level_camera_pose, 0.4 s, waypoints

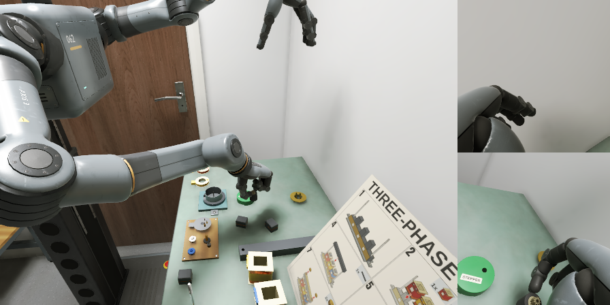R 48 465 572, 0 100 0, 81 0 59, 8, tips 17 29 108, 25 61 109, 6 44 64, -13 42 58. L 130 65 631, 0 100 -1, -100 0 -8, 96, tips 17 13 122, 29 -106 123, 6 -107 125, -18 -107 121. Camera 550, -3 49 87, 100 6 0
R512616393500600500581500559008t500500500i500500500m500500500r500500500 L533516408500600499400500492096t500500500i500500500m500500500r500500500

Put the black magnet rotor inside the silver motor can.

R492616406500600501559499580000t501506498i500494497m500501499r500500499
